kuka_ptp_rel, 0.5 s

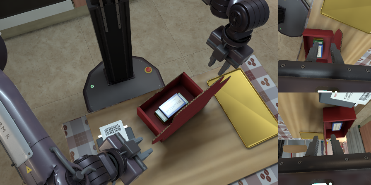R joints 54 20 -61 46 -79 8 -7, 508 -55 200, -24 63 -74, -93 -36 0, 30. L joints -19 -9 9 122 -6 -100 -76, 353 234 215, 5 -7 -100, 93 36 2, 30. Torso joints 915. Base. Camera 625 -102 840, -39 12 -91, 31 95 0

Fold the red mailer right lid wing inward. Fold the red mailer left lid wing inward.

R: PTP_REL {A1 -0.32, A2 0.40, A3 0.24, A4 0.87, A5 0.08, A6 -0.22, A7 0.29}
L: PTP_REL {A1 8.01, A2 -0.86, A3 6.39, A4 -5.63, A5 2.97, A6 -2.56, A7 -8.48}
